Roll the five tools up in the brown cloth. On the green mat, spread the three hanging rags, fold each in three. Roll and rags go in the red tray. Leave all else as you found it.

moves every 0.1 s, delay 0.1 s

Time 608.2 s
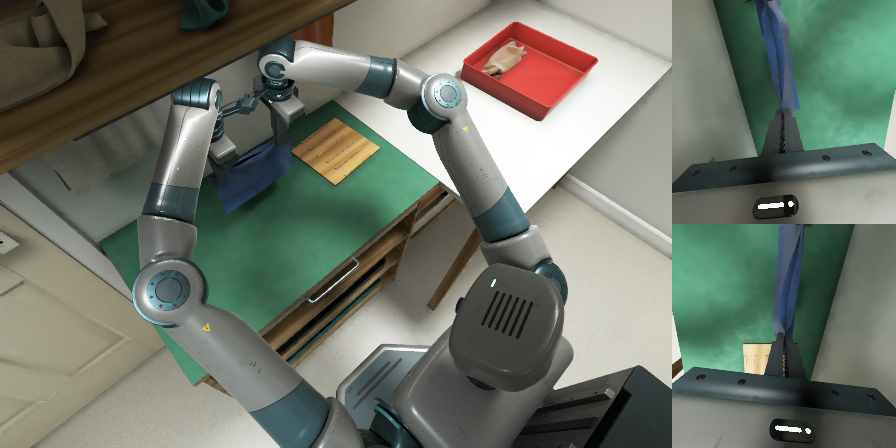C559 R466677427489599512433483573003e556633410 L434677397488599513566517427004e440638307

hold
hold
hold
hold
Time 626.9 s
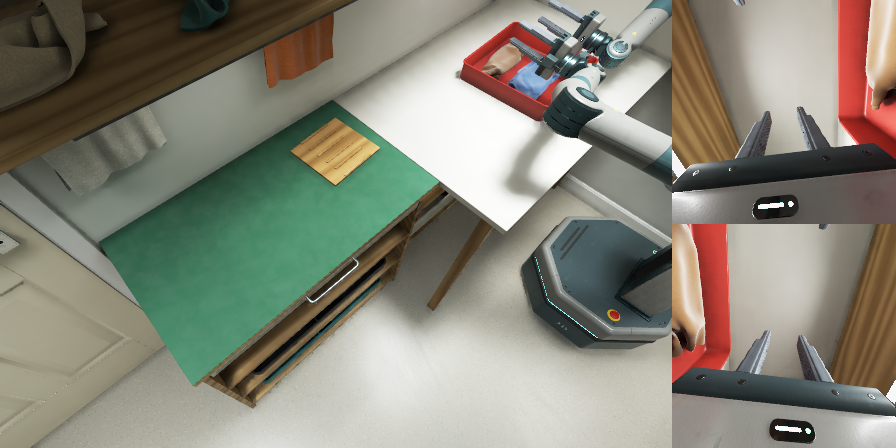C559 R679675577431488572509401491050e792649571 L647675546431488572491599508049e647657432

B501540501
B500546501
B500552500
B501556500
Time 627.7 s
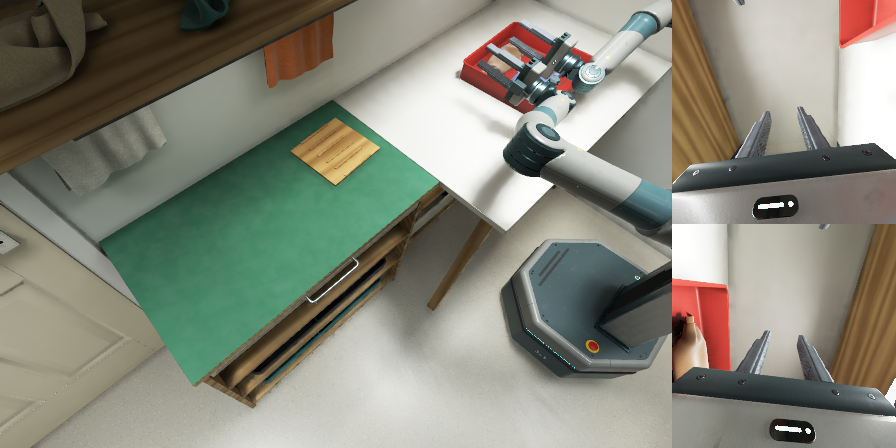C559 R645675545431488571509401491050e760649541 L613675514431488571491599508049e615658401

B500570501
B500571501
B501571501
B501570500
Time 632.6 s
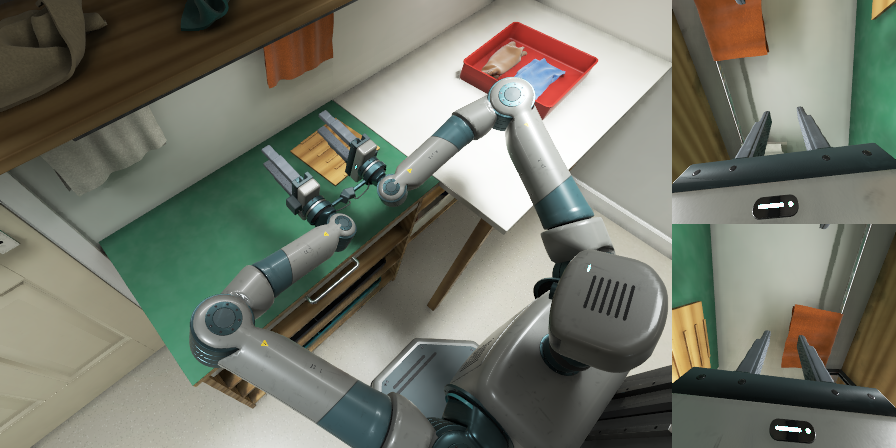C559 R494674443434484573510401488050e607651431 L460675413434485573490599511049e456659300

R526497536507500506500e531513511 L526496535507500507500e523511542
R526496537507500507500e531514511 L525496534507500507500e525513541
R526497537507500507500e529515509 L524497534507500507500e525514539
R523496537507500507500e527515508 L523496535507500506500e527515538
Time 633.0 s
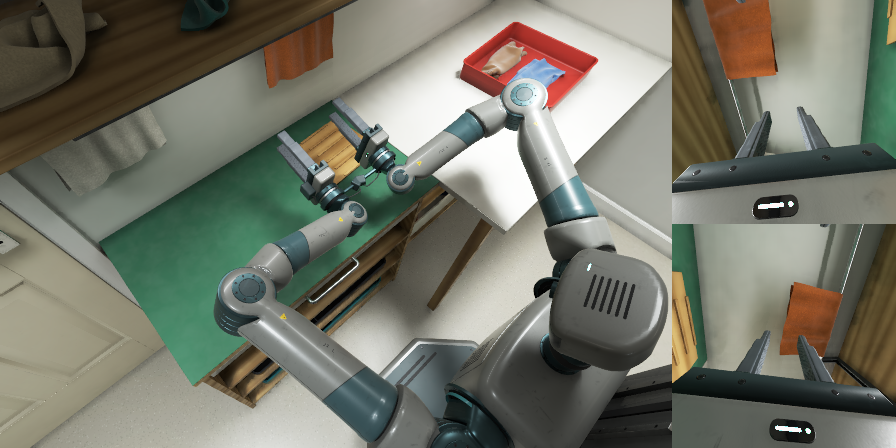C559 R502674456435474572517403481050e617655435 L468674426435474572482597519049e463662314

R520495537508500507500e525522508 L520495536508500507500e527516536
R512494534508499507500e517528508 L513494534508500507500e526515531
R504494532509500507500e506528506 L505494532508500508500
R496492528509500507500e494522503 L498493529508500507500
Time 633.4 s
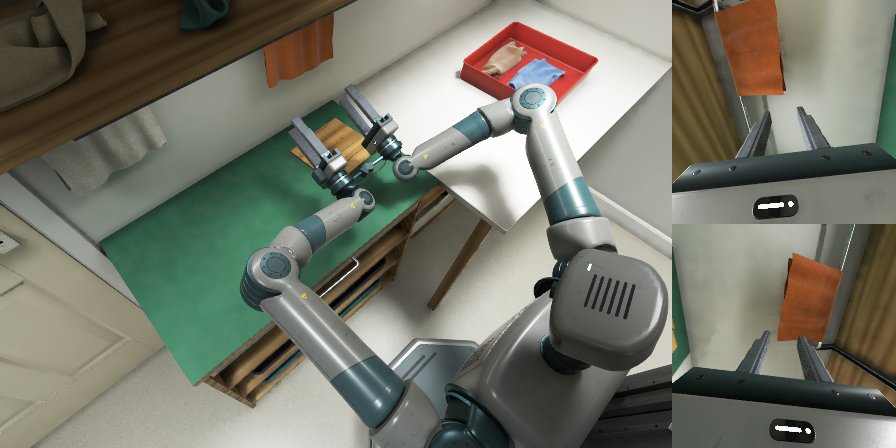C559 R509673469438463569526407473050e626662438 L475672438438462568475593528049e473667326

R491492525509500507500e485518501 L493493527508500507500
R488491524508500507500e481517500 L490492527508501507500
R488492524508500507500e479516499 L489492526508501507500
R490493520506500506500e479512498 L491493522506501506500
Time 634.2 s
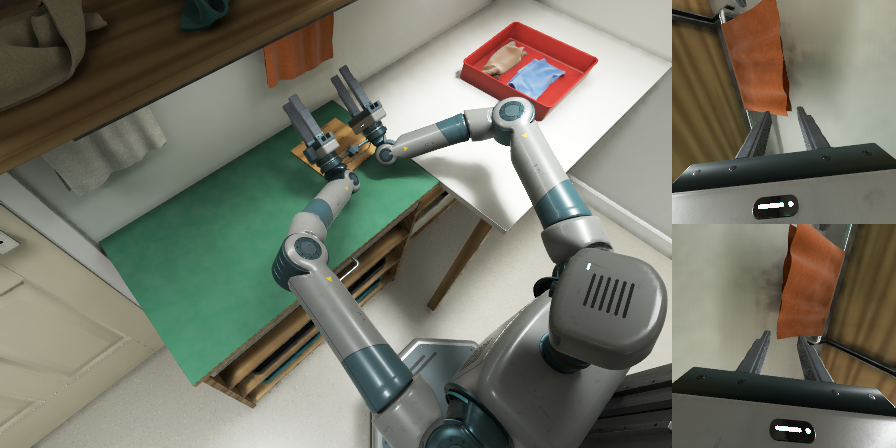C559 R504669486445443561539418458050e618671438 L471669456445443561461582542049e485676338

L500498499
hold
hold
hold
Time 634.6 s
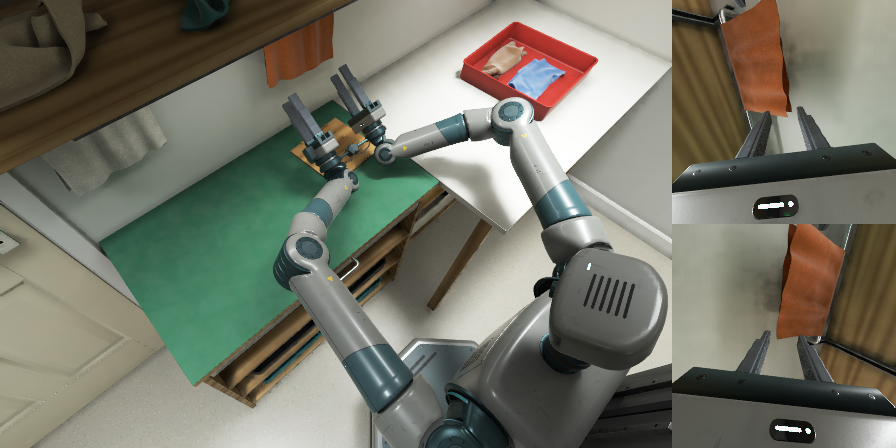C559 R504669486445443561539418458050e618671438 L471669456445443561461582542049e485676339

hold
R499498498 L499498497
R498498498
hold
R499499498
hold
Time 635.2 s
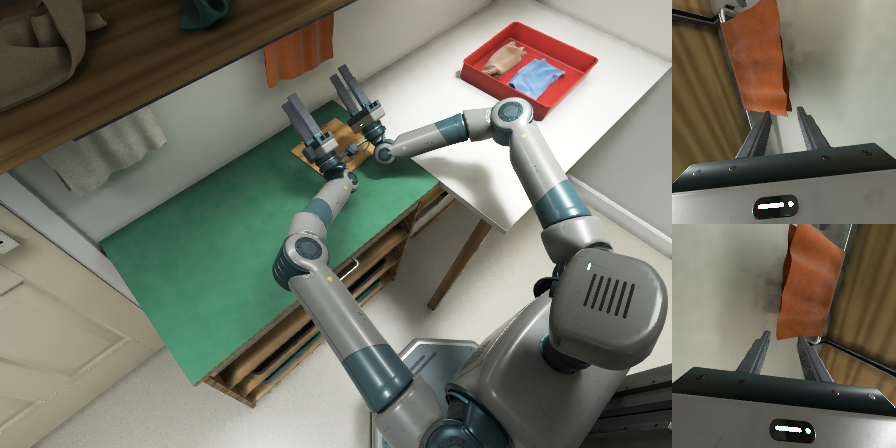C559 R503668486445443561539418458050e617671438 L470668456445443561461582542049e485676338

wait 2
R499497500 L498497499
R497495503 L496495501
R495493506 L492491502
R494492508 L490489504
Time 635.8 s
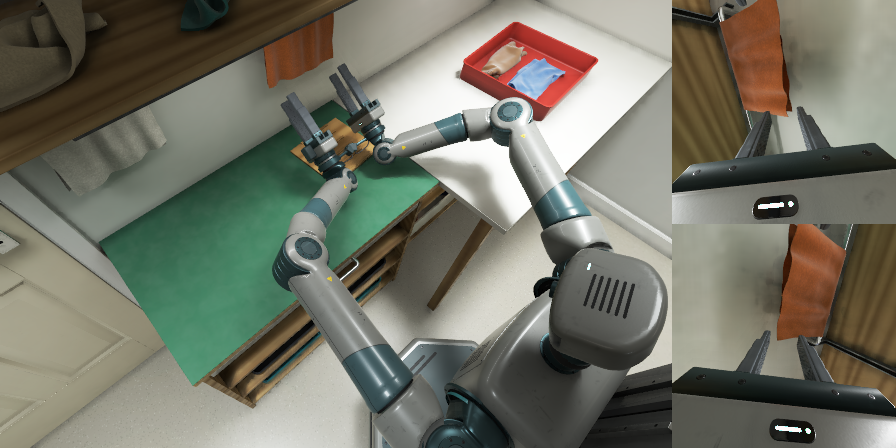C559 R502668487445443561539418458050e617671438 L469668457445443561461582542049e485676338

R493491510 L488488505
R493490510 L487488505
R492490510 L487488505
R493490509 L488488505
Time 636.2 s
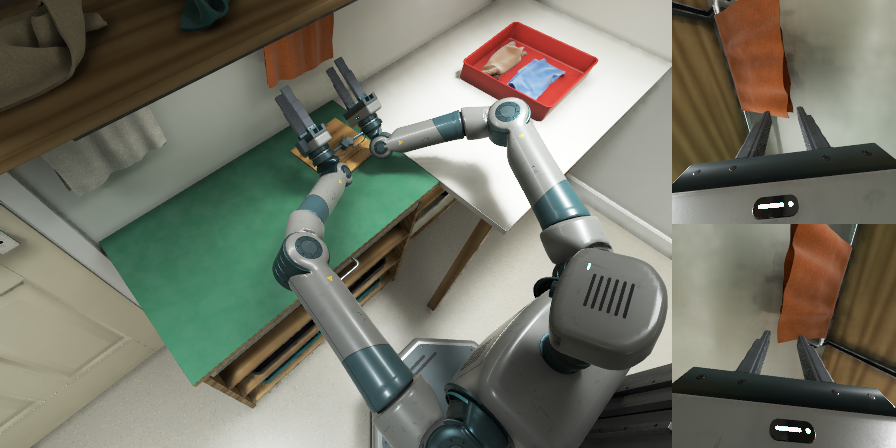C559 R500665491445443561539418458050e615671438 L465664459445443561461582542049e485675338

R494491507 L491489504
R497491505e494496498 L494489502
R498491501 L497489500
R500490499 L498489499
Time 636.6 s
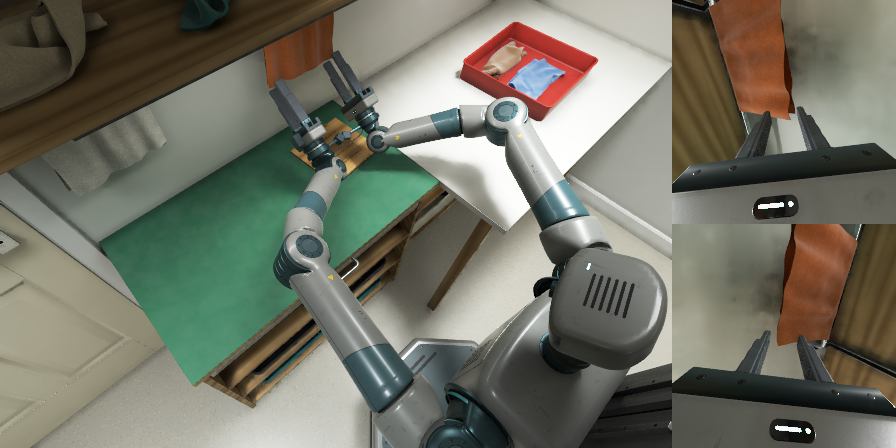C559 R498663494445443561539418458050e613670437 L462660461445443561461582542049e486674339

R500490498 L499489498
R500491498 L500489498
R501491497 L500489498
R502492496 L500490498
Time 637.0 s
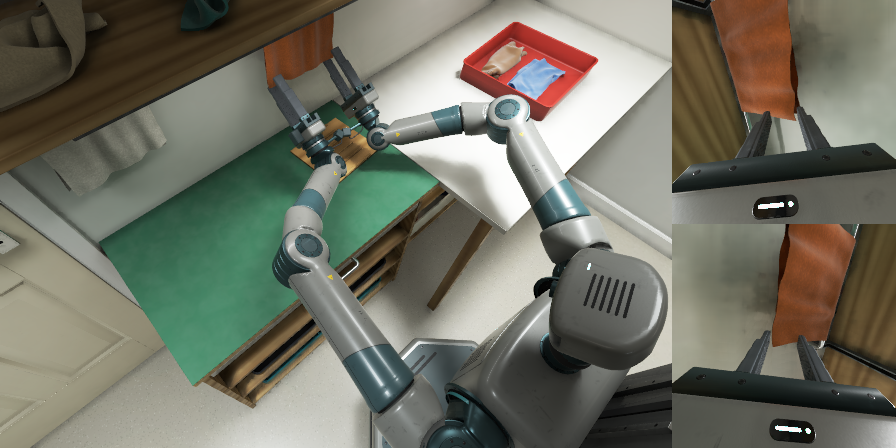C559 R498660494445443561539418458050e614668437 L462657461445443561461582542049e485672338

R503492495 L501492498
R504493494 L501493497e502498502
R505493494 L502493496e502495501
R505493494 L502493496
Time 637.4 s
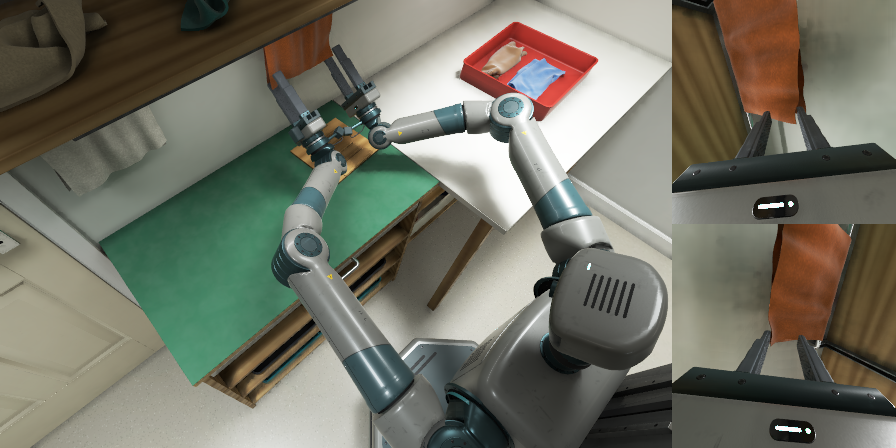C559 R499658492445443561539418458050e615667437 L462655460445443561461582542049e485671338

R503493495 L502493496
R502493496 L502494496
L501496497501500500500
hold
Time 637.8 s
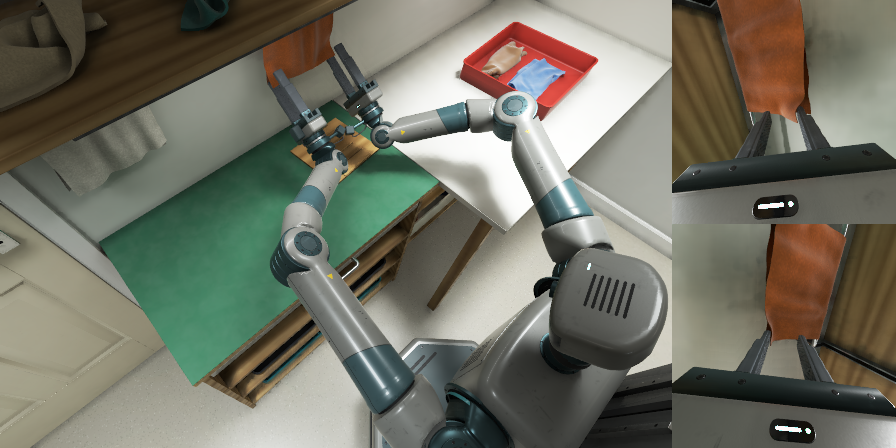C559 R500656491445443561539418458050e617666437 L463653460445443561461582542049e485668338

hold
hold
hold
R499501499501500500489 L499500499500500500491
R498503500501500499478 L498502500500500500480
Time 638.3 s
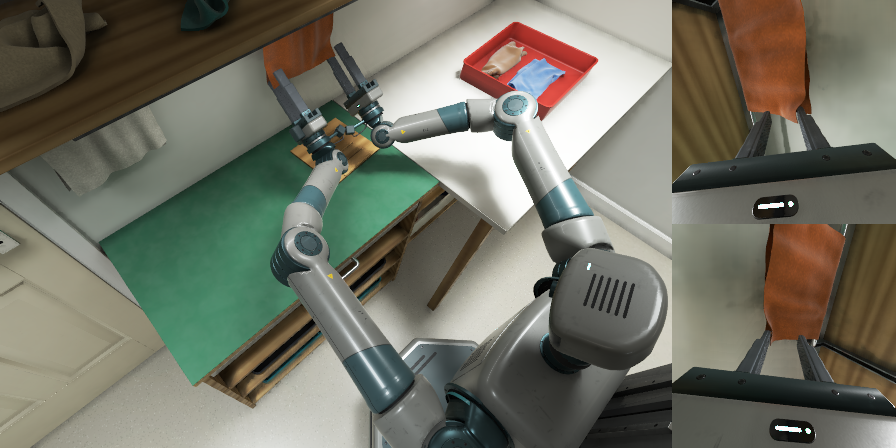C559 R500656491445443561539418458050e617666437 L463653460445442560461582543049e485669338

R497504501 L498504502
R497504501500500500490 L498505502500500500470
R497504501 L499505502
R498504501500500500481 L498504502500500500472
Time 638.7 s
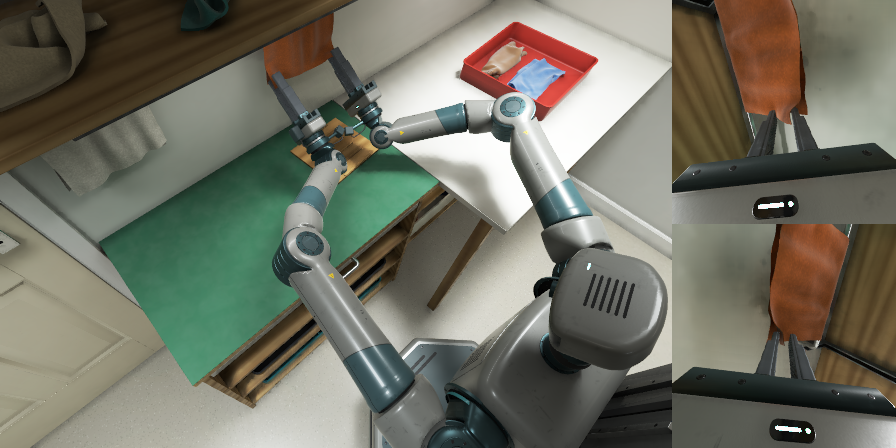C559 R499658492445443560538418457018e616667437 L462655461445442560461582543018e486670338

R498504501 L498504501
R498504501e493504499 L498504501
R498504501e493504499 L497504500
R498503501e493504499 L497504500
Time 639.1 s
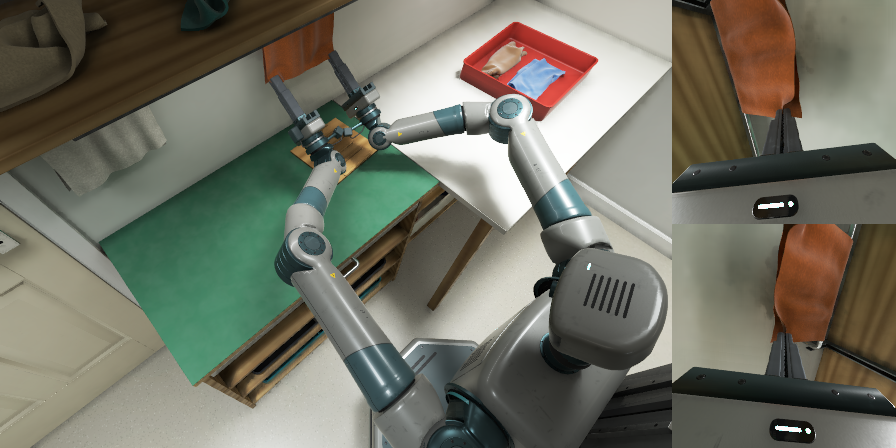C559 R499660493445443560538418457002e615668437 L462656462445442560461582543002e487672339

Re494502499
R499500499 L500500499
hold
hold
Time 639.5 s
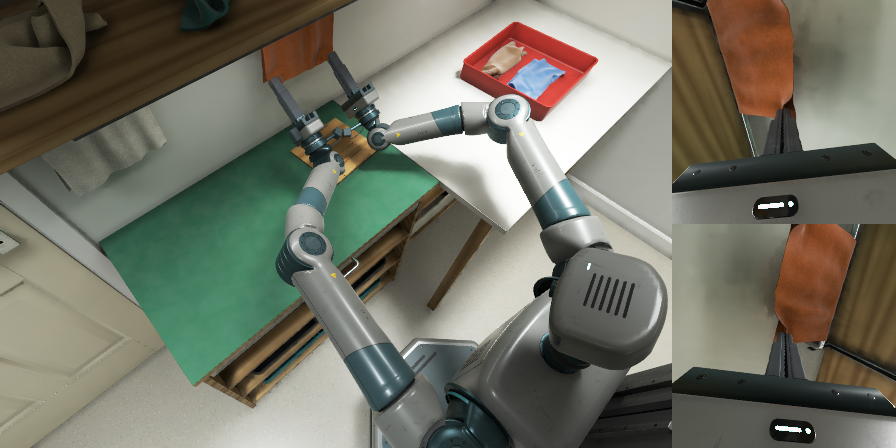C559 R498660494445443560538418457002e614668437 L461657462445442560461582543002e487673340

hold
hold
R504496495499500499500 L503496495499500499500
R508493491498500498500 L507494490498500498500
R513488485496500497500 L512490483496500496500
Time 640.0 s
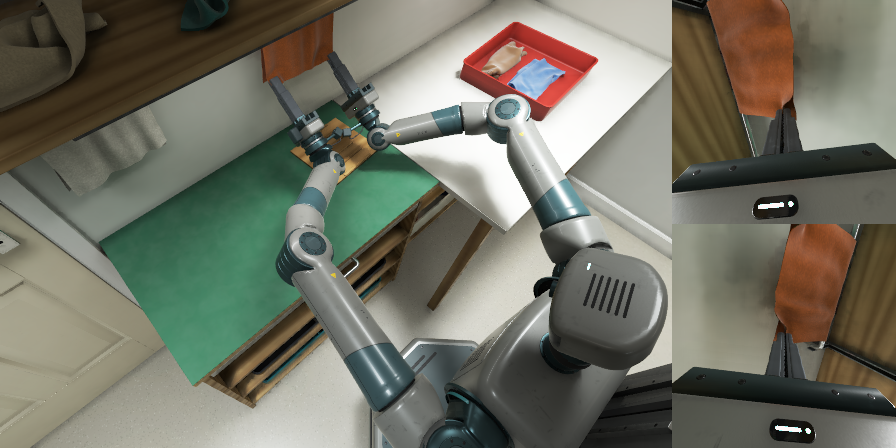C559 R498660493445443561538418458002e614668437 L461657462445443561461582542002e487673340

R517485481495499496500 L516487478495500495500
R519483478494499495500e529478501 L519486476494500494500e486474483
R521483477494500494500e530477499 L520485475494500494500e488473484
R521484477494500494500e529477498 L520485475494500494500e490474485
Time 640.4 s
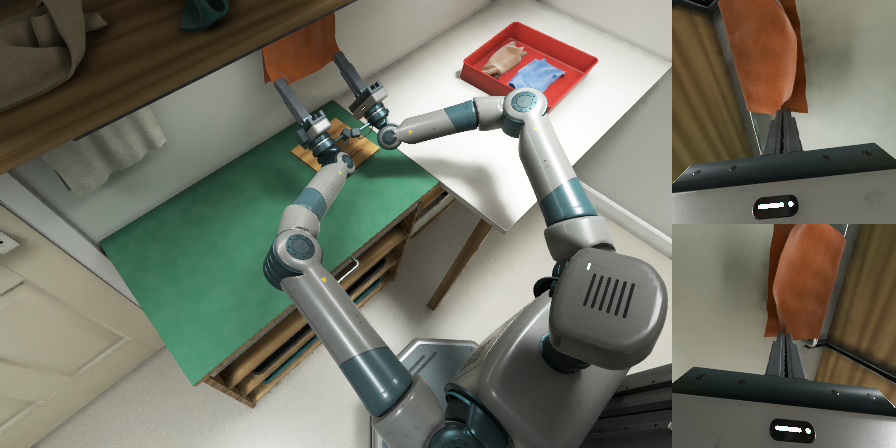C559 R504656488442449564535414463002e623662438 L466654456442450564466586537002e481665334

R521484476494500494500e528478497 L520485475494500494500
R521482475494500494500e528478496 L521484474494500494500
R523481474494500494500e529478495 L522483472494500495500
R524480473494500494500e528477493 L523482471494500495500
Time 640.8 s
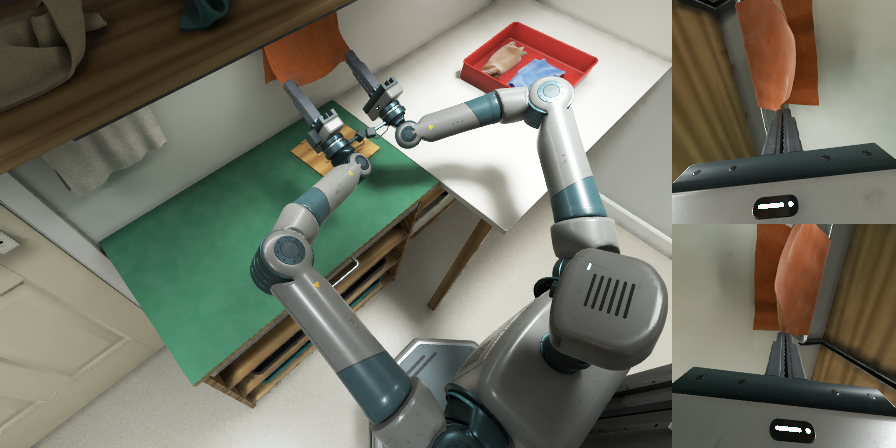C559 R511651480439458567528409469002e634654437 L473649448439459567472591531002e478656328

R524480473494500494500 L524482470494500494500
R524480473494500494500 L524482470494499494500
R523480473494500494500 L524482470493500494500
R524480473494500494500e526478489 L524482471494500494500e501476488
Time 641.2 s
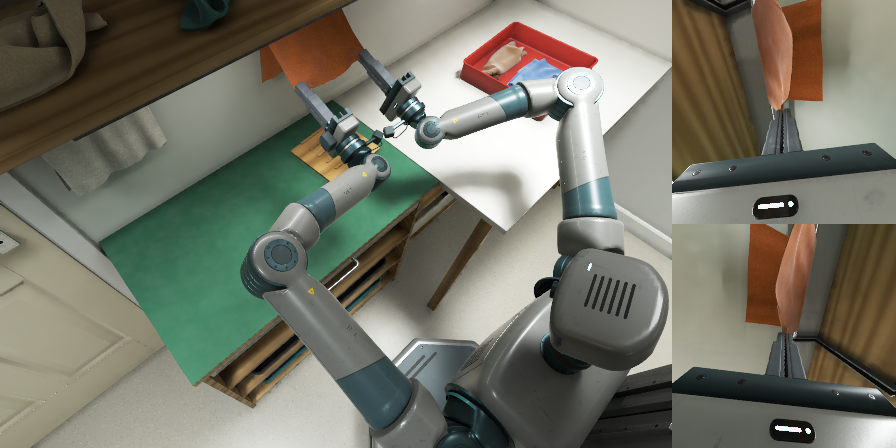C559 R519645471436468570522405476002e644646434 L481644438436468570479595524002e476647323

R524480472494500495500e524476487 L523482470494500494500
R524481471493500495500 L524483470494499494500
R524483470493500494500 L524483469494499494500
R524485470493500494500 L524486468493500494500
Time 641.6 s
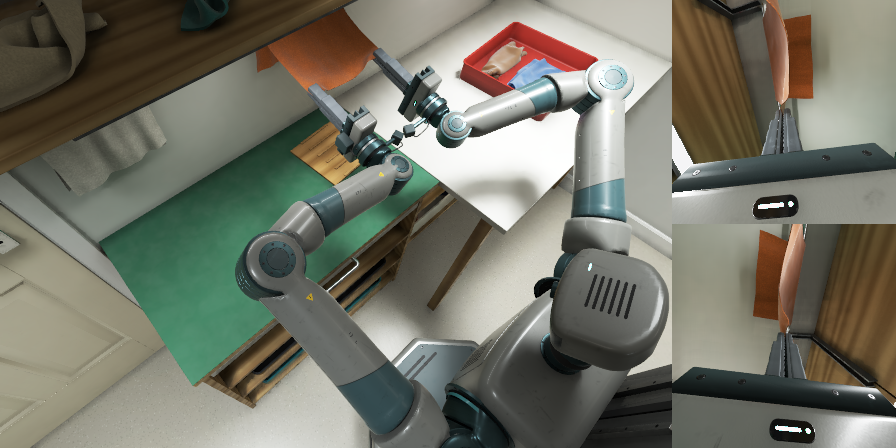C559 R528638462434477572516403483002e654638430 L490638428435478572485597517002e476639318

R523486468494500493500 L523487467493500494500
R523488467493500494500e521480484 L523489466493500494500e504481490
R523490466493500494500e520479483 L523490466494499494500e506481491
R524491465493500493500 L523491465493499494500
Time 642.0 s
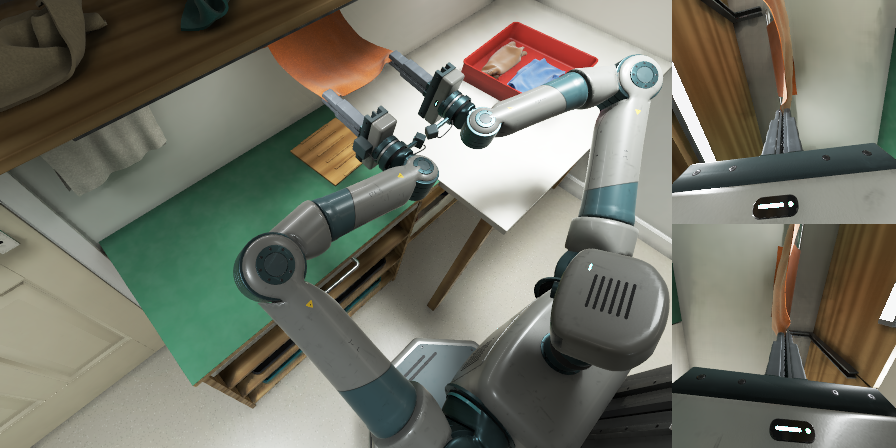C559 R536634452433487573508401491002e662632425 L498633418434488574492599509002e477632315

R523492465493500493500 L523491465493500494500
R523491465493500493500 L522491465493500494500e510472485
R520491464493500493500 L520491464493500493500e515461477
R513492463492501493500e502482486 L513492463493499493500e514455467
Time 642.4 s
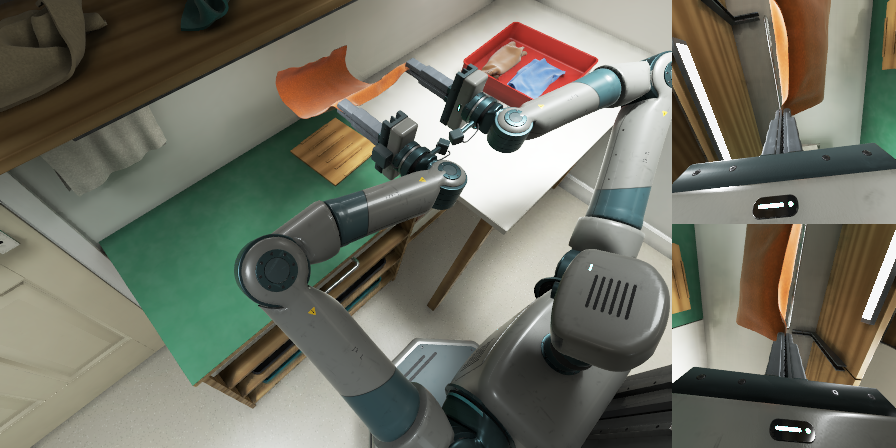C559 R544631441432499573501400499002e669625419 L506631406433499574499600501002e480625311

R503493463492501493500e490480489 L503493462492499492500e508460459
R489496467493500493500e478476490 L489496467492500493500e496475459
R478497472494500494500 L478497472493500493500e485490462
R472498476494500494500 L473499477494500494500
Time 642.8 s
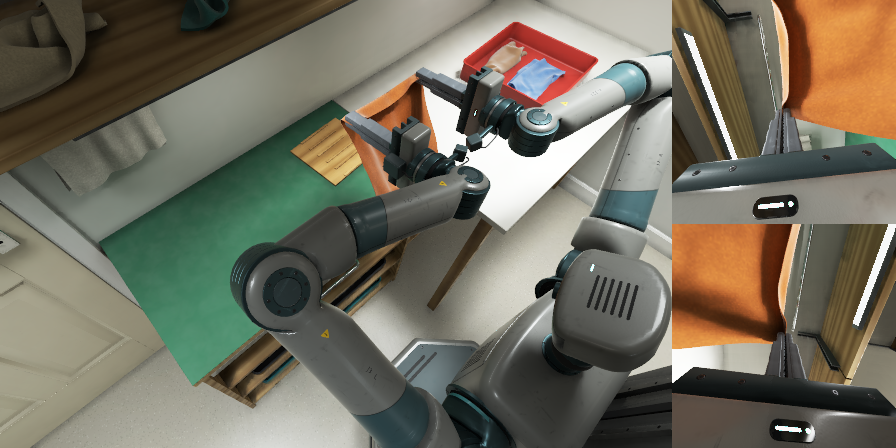C559 R547629429433511573493401508002e668618414 L508628394433511574507599492002e483611298

R470499479495500495500 L470499480495500495500
R470499481495500495500 L470499481495500495500
R470499482495500496500 L469499482495500496500
R469499484495500496500 L468499484495500496500
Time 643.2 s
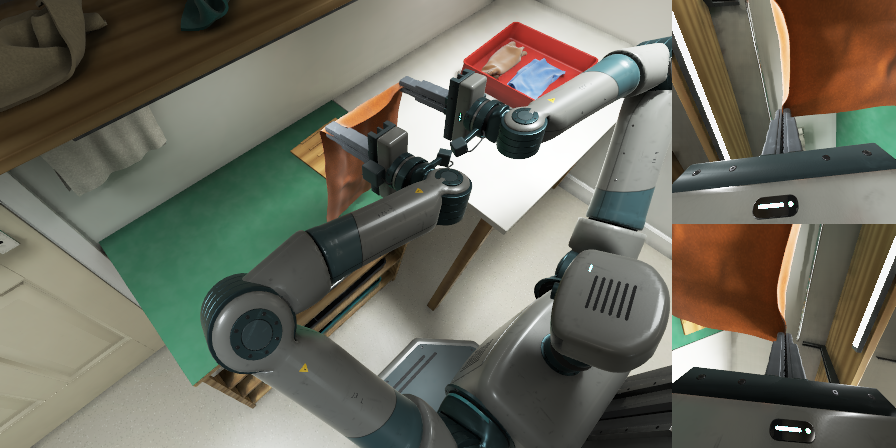C559 R537629421434520572486402514002e657609410 L499628387434520573514598485002e475612287

R468500487495499496500e465485490 L467499487495500496500
R466500492496499497500e466489492 L466500492496500496500
R466500496498499498500 L466500496
R466500500499500498500 L466500500
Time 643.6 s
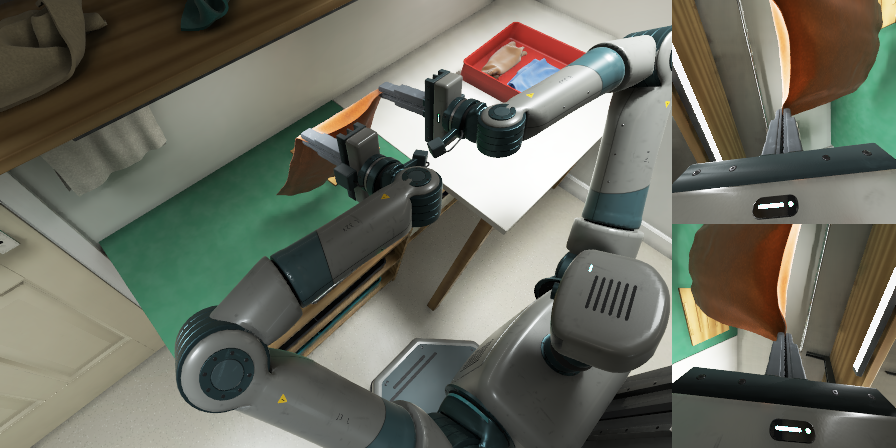C559 R525629417435527571482404520002e645603407 L487628383436528571519596480002e468616278

R466500503499500499500 L466500503499500499500
R466500505499500499500 L466500505
R467500506 L467501506499500499500
R467500507499500499500 L467500507499500499500
